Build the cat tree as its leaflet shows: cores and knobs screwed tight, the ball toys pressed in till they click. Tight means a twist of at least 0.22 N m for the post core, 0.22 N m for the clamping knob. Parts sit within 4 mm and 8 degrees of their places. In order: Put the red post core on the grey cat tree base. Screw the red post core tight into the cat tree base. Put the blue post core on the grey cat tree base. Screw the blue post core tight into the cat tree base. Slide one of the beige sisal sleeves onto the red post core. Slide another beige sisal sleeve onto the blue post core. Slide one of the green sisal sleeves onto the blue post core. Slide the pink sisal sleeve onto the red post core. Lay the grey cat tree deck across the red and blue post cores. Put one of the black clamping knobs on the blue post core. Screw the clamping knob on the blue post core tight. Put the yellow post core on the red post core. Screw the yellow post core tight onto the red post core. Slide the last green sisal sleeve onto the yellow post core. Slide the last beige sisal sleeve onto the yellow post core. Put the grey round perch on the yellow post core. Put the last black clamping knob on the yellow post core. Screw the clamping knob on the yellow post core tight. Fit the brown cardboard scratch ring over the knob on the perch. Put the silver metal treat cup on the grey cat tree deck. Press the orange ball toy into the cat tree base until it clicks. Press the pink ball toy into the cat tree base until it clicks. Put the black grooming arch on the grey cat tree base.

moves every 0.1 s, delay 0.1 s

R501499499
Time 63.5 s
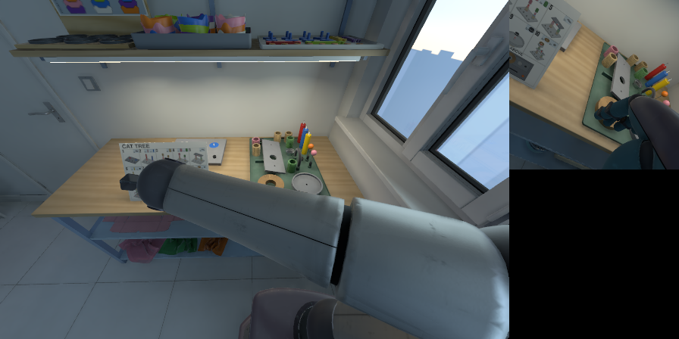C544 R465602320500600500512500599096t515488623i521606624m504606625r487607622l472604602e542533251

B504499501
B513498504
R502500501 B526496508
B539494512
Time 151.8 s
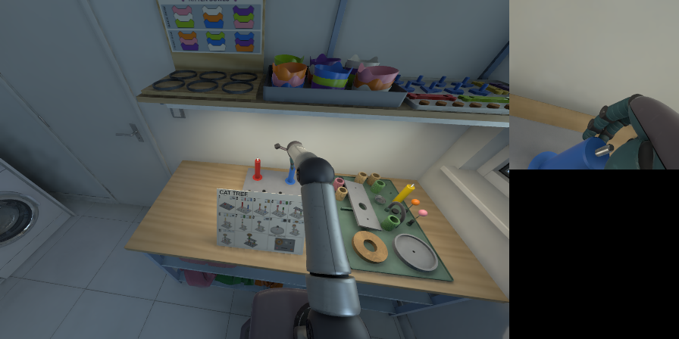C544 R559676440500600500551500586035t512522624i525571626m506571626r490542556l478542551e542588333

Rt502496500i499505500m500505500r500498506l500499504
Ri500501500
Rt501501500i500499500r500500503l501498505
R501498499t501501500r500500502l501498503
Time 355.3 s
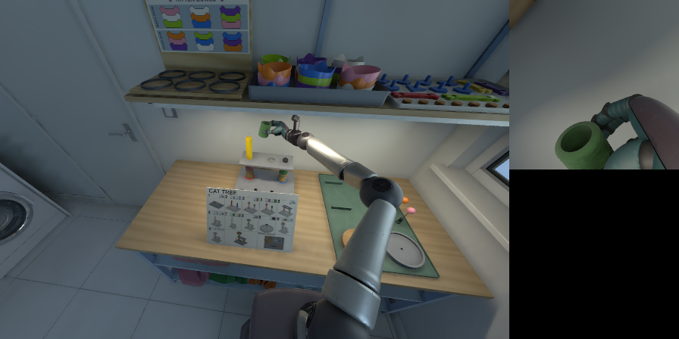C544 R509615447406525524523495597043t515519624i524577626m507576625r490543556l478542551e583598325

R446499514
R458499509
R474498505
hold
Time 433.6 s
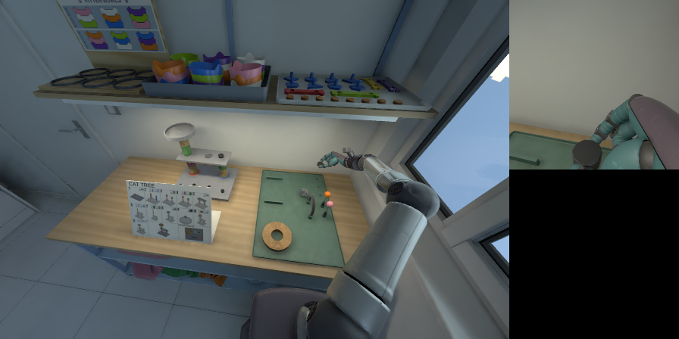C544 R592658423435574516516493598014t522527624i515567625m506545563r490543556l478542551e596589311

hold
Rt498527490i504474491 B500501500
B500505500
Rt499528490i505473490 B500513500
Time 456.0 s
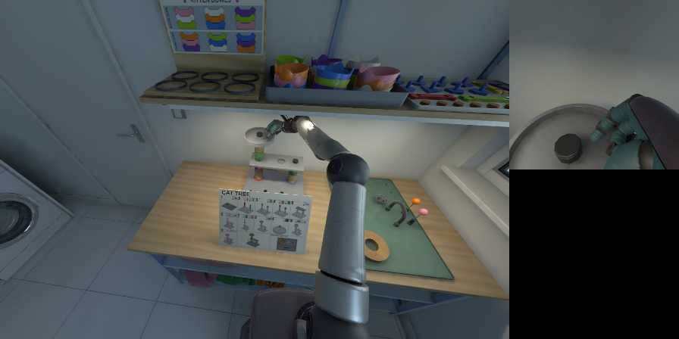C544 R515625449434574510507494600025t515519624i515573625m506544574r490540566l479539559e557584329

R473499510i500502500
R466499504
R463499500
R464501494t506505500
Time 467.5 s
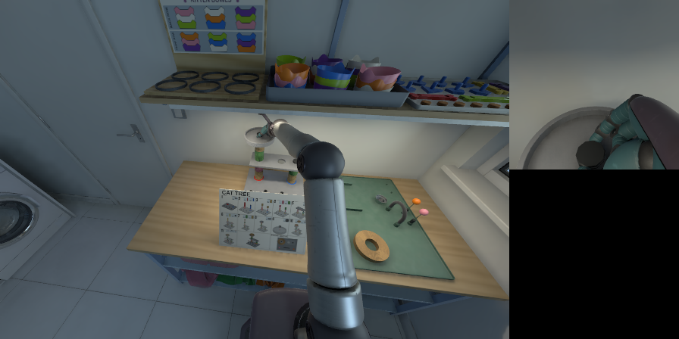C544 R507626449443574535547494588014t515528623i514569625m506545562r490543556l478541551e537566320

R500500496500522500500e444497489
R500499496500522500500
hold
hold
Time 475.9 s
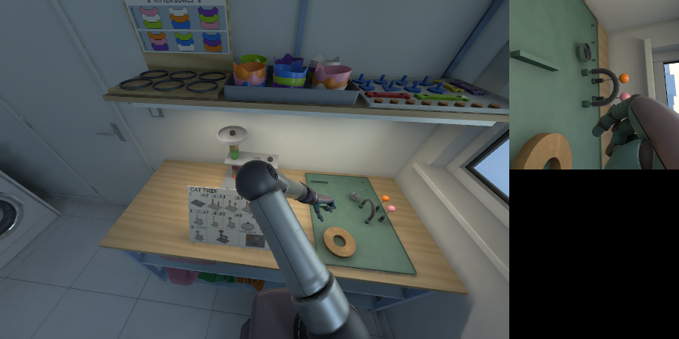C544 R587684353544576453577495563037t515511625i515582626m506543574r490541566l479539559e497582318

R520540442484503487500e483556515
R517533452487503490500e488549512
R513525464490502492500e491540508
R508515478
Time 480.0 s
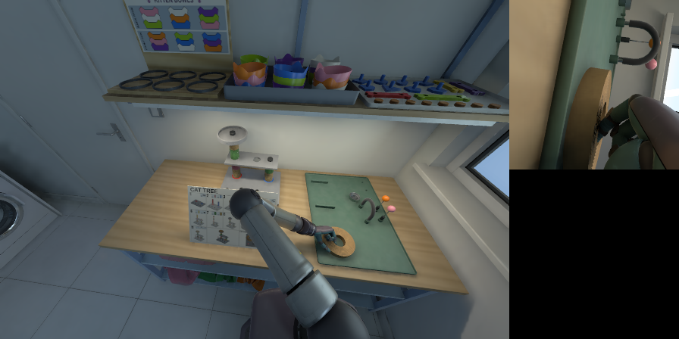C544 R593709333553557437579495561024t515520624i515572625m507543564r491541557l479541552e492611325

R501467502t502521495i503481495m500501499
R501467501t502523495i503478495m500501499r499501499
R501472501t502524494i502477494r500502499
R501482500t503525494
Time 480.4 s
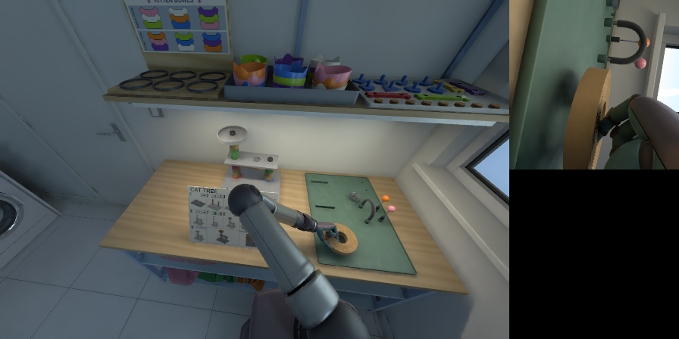C544 R593700334553557437579495561024t515520624i515572625m507545563r490542556l478541551e492602323

Rt502523495i503478494
R501496500t502521495i503480495
Rt502519496i503482496
Rt501518496i502483496
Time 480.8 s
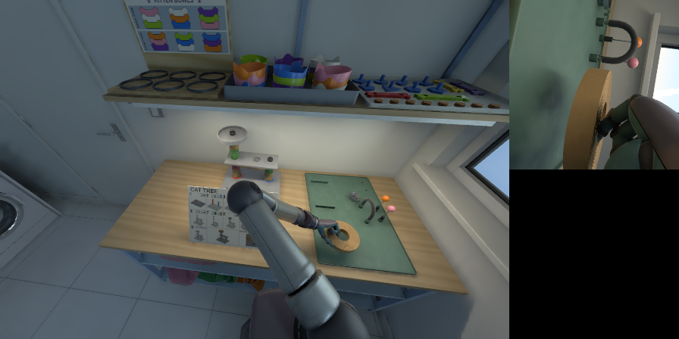C544 R593697334553557437579495561024t515520624i515572625m507545563r490543556l478541551e492600322

Rt501517496i502484496
R501498499t502516497i502485497
R501489499
R501476499t502517496i502484496
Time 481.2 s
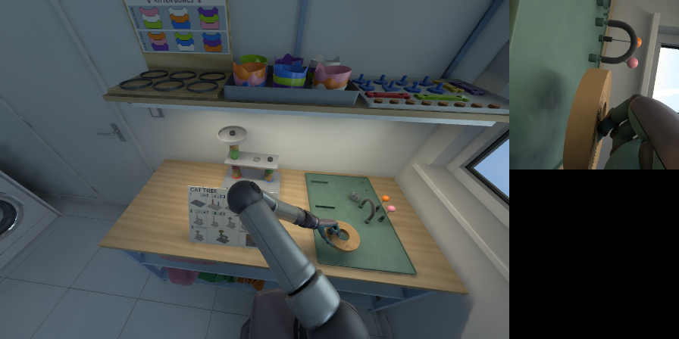C544 R593697334553557437579495561024t515520624i515572625m507545563r490543556l478541551e492600322

R500457499
R499441500
R497428502500499500500t502521495i502481495e506436471
R495421504500498500500t502523494i502479494
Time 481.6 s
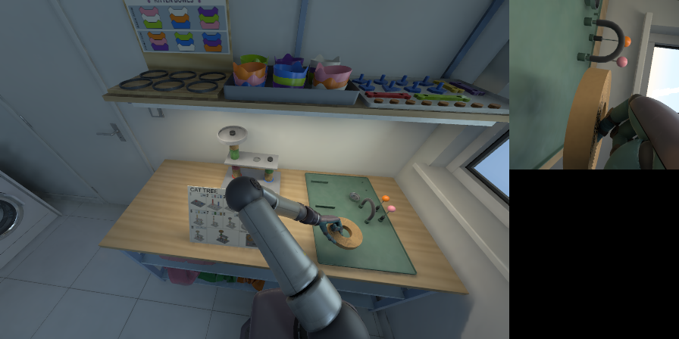C544 R593683335553557437579495561024t515520624i515572625m507545563r490543556l478541551e492586317

R491419508500496500500t502524494i502478494
R487419511499495500500i503478494
R481421516499492500500t502523494
R476423521499490500500t502522495i503480495
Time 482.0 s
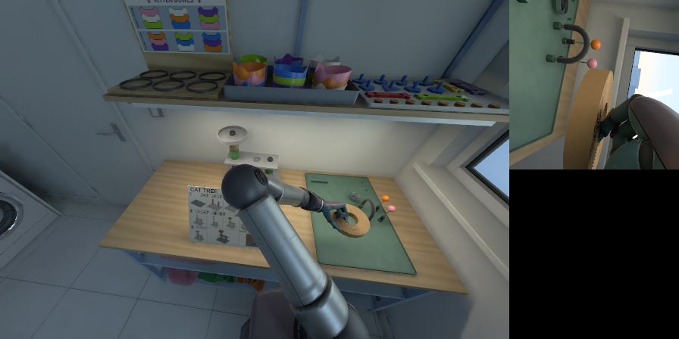C544 R589658338555558439576495565024t515520624i515572625m507545563r490543556l478541551e495565302

R470427526500488500500
R465431531500486500500t502521495i502481495
R459439536500484500500t502520496
R453445541500482500500t502519496i503482496
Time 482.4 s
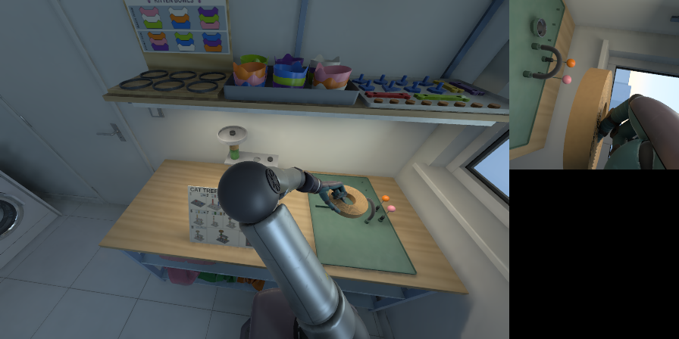C544 R582638345561558446569495573024t515520624i515572625m507545563r490543556l478541551e497554290

R449454545500480500500i503483496
R446461547500478500500i502483496
R443469549500477500500
R441475551500476500500t502520495i502482495
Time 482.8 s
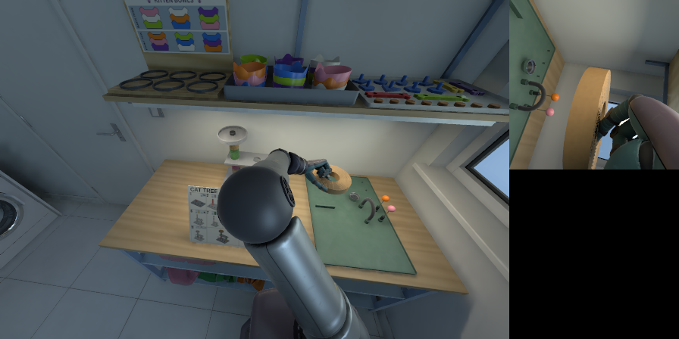C544 R567623360571558459552496585024t515520624i516572625m507545563r490543556l478541551e499548281

R440481552501476500500
R439487553501475500500
R439492553501475500500t502522495i502480495
R439495553500475500500t503524494i502477494
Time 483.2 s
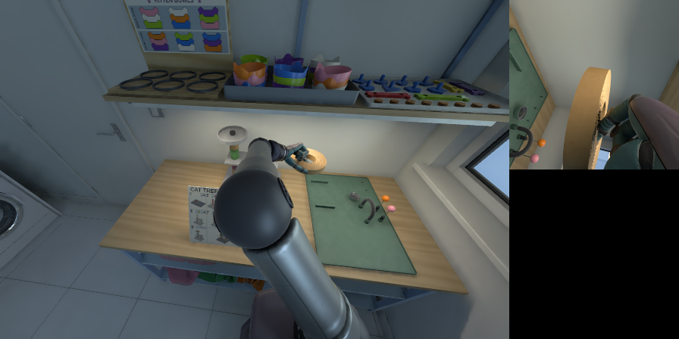C544 R548616377579558479529496596024t515520624i516572625m507545563r490543556l478541551e498549280

R440497553500475500500t503525494
R440497553500475501500t503524494
R440498553501475501500t502523495i503478494
R440498553501475501500t502521495i503480495
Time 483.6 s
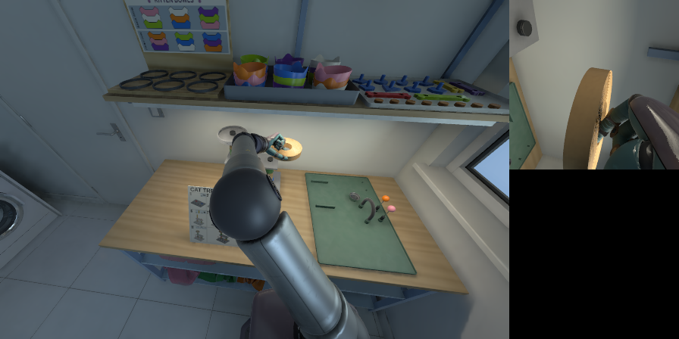C544 R529615395582557500502496600024t515520624i515572625m507545563r490543556l478541551e496552284

R440498554501474501500t502520495i503481495
R440497554501474501500t502519496i502482496
R441497554501474501500t502518496
R442497554500475501500t502519496
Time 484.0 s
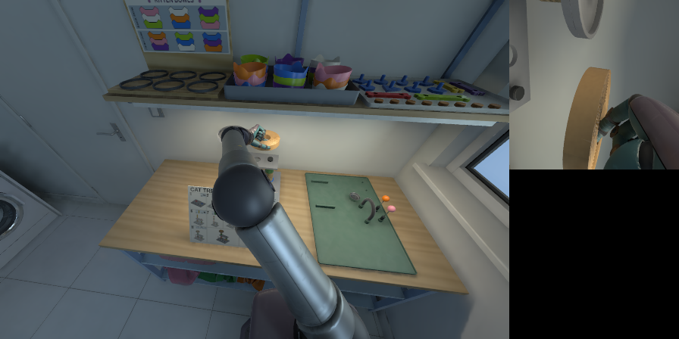C544 R510615413578558522476496597024t515520624i516572625m507545563r490543556l478541551e495557292

R442497554500475500500
R443497554501475501500
R445498552501475501500t502518497i502483496
R450500547501477501500
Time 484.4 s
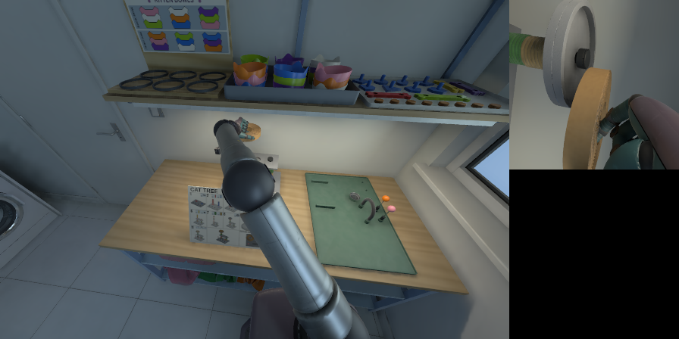C544 R489614433568558544448496585024t515520624i515572625m507545563r490543556l478541551e498567306

R464506536501483501500
R478512523501489501500t502517496
R490512511i501484496
Rt501516497
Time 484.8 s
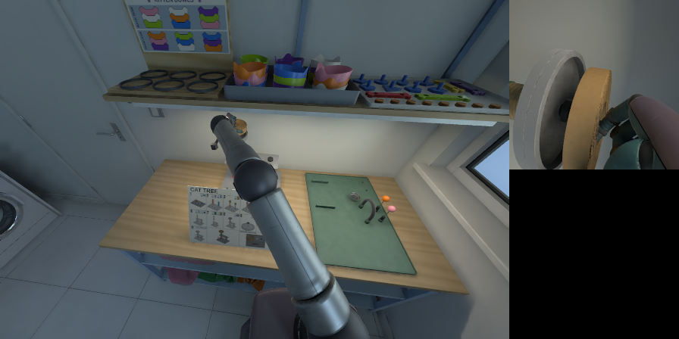C544 R477616445559558556434496575024t515520625i516572625m507545563r490543556l478541551e500575315

hold
Rt501517496
hold
R501499499
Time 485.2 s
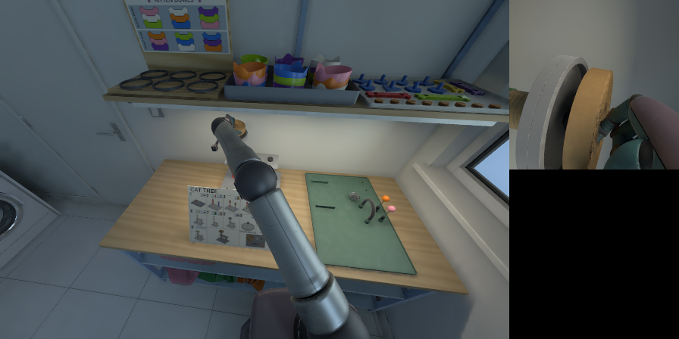C544 R476618446558558557433495574024t515520624i515572625m507545563r490543556l478541551e500576316

hold
Rt502519496i503483496
R501499498i503482496
R502502494500500499500
R502504490t502520495
R502507490i502481495
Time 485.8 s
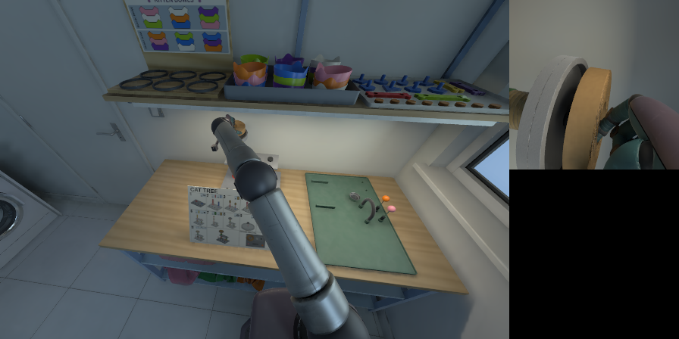C544 R476618445558558557433495574024t515520624i516572625m507545563r490543556l478541551e500575315

R501508492500500499500
R502510496
R501510498
hold
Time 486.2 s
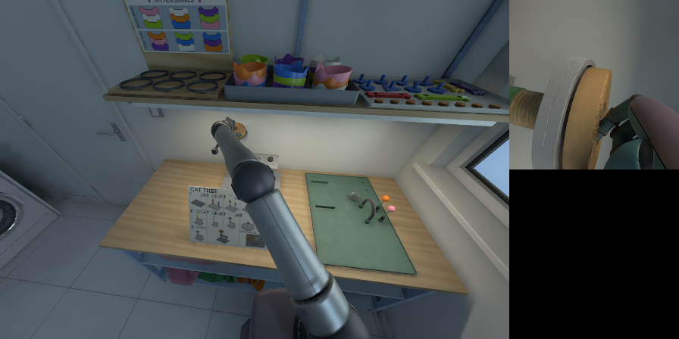C544 R476621444559558557433496574024t515520624i516572625m507545563r490543556l478541551e498575314

hold
hold
hold
hold
hold
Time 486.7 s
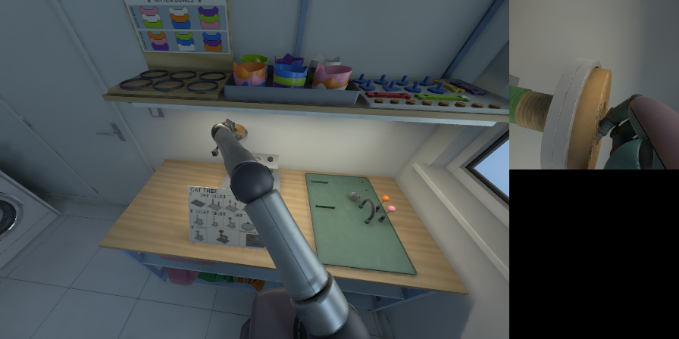C544 R476623443559558557433496574024t515520624i516572625m507545563r490543556l478541551e498575314

R502499498
hold
R502498498
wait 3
R501501498
R501503498t501515497i501485497
Rt500505499i500495499
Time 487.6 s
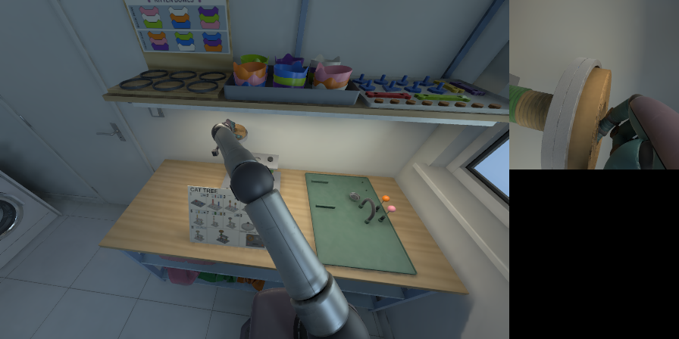C544 R476623443559558557433496574024t515520624i516572625m507545563r490543556l478541551e498575313

Rt500499500i500501500
Rt500498500i500502500
Rt500499500
Rt500498500i500502500
hold
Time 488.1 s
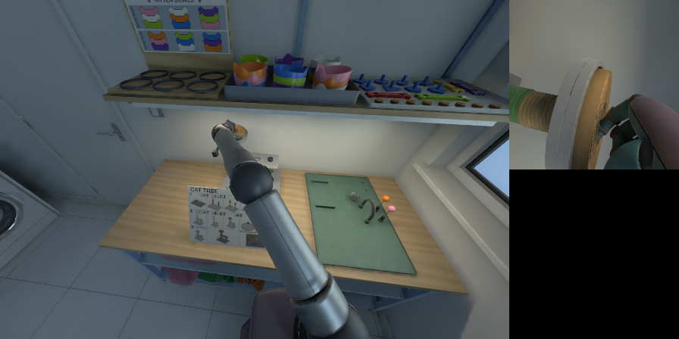C544 R476624443559558557433496574028t515517624i515574625m507545563r490543556l478541551e498575313

R502498498
Ri501502500
Ri501502500
R501497498
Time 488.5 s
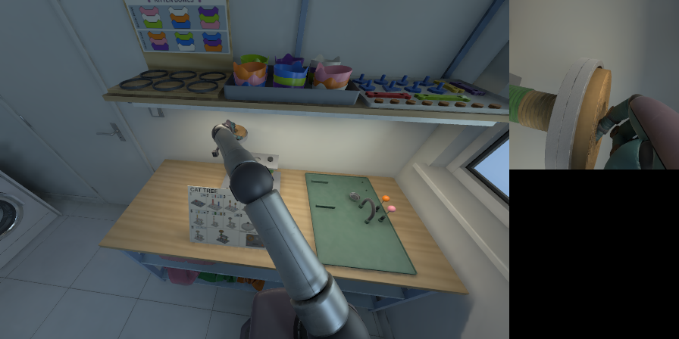C544 R476623443559558557433496574030t515516624i516576625m507545563r490543556l478541551e498575313

R501494499
R501491499
R501488499i499500500m500499502r500499502l500499501
R501488498m500499506r500498504l500499503
Rt500501500m500498507r500499503l500499503
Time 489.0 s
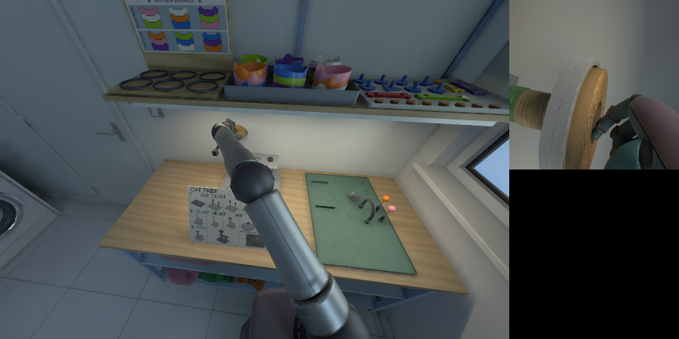C544 R476621443559557557433496574030t515516624i516577625m507545563r490543556l478541551e498574313

R501495498m500499507r500499506l501499505
Rm500500506
Rr500499505l500500503
Rr500500502l500500502
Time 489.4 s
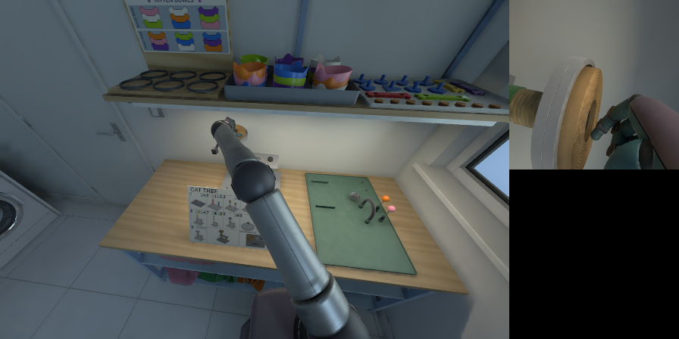C544 R476620443559558557433496574028t515517624i515577625m507543573r490541563l479540557e499574313

Rr500500502l500500502
R502498497t500494500i500506500
R506497491t500486500i500514500
R514495482l501499501
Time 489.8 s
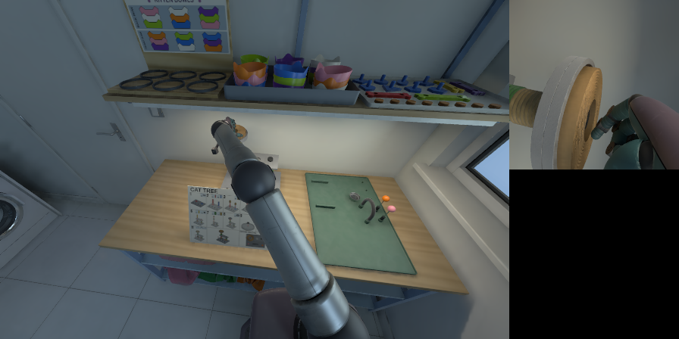C544 R477619443559558557433496574037t515511624i515583626m507544574r490540566l478540559e499573312

R530496473t500492500
R548499467500502501500
R563505467499506505500
R572511471498512509500
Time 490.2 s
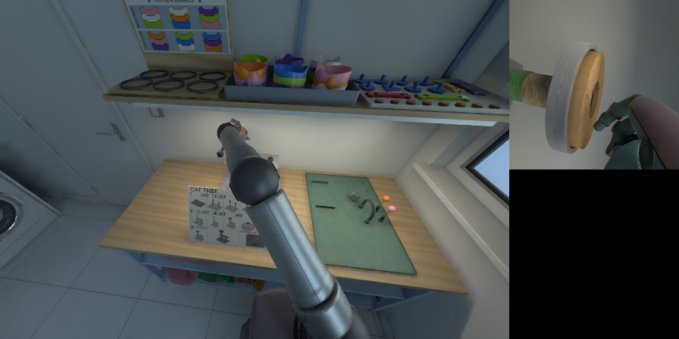C544 R488619434559558556434495575049t515503624i515590625m507544574r490540566l479539560e500563304

R577518478497520514500
R579523484497526517500
R580526488497530520500
R580527489497531521500
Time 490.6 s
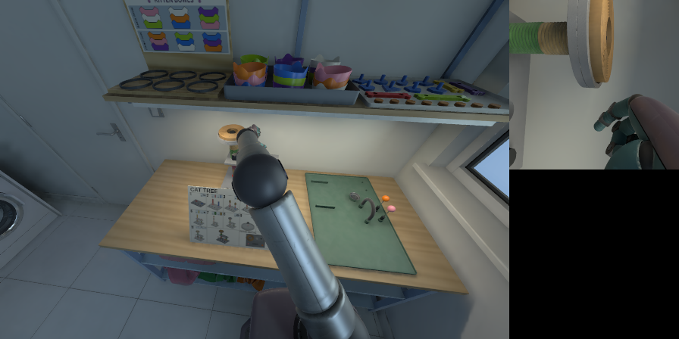C544 R512626428560569540455488588049t515503624i515590625m507544574r490540566l479539560e502559301

R580528489496531521500
R581528489496531521500
R581528489497531521500
R581528490497531521500
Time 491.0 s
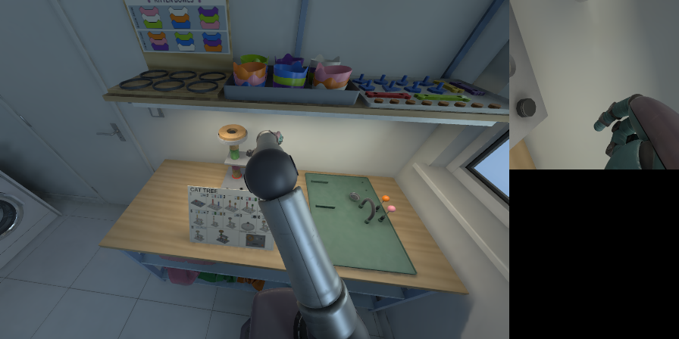C544 R536636424552584518489485598049t515503624i515590625m507544574r490540566l479539560e509559306

R581529489497530520500
R581529489497528520500
R581530489498525518500
R580530489499523517500
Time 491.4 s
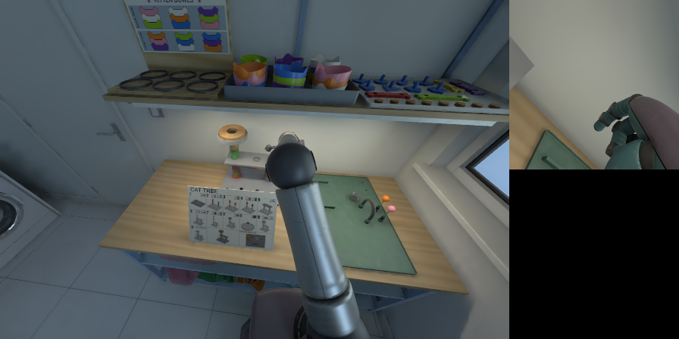C544 R560645420536593501523490597049t515503624i515590625m507544574r490540566l479539560e521561314

R580531489499520515500
R580532489500518514500
R580532489500516512500
R580533488501514511500
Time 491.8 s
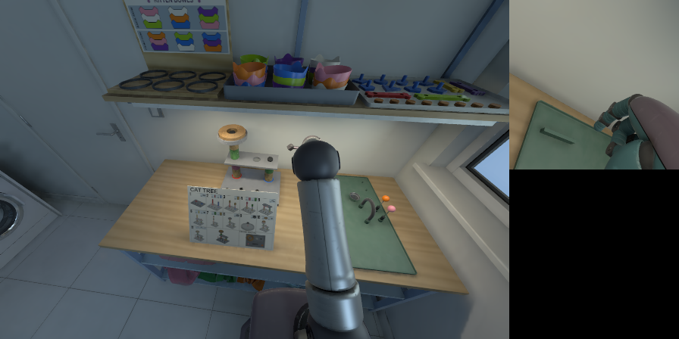C544 R584656417520598495544496590049t515503624i515590625m507544574r490540566l479539560e537565320

R579533488501511509500
R579534488502509508500
R579534489503507507500
R578534489503505506500
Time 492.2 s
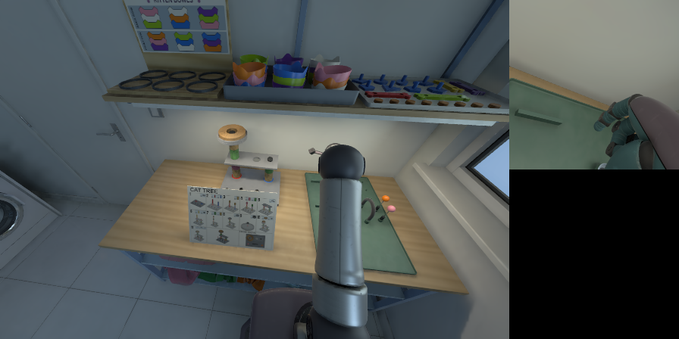C544 R608667414510599494554499584049t515503624i515590625m507544574r490540566l479539560e555572323

R578534489503504505500
R578534489503504505500
R578534488503504504500
R576535489504504504500
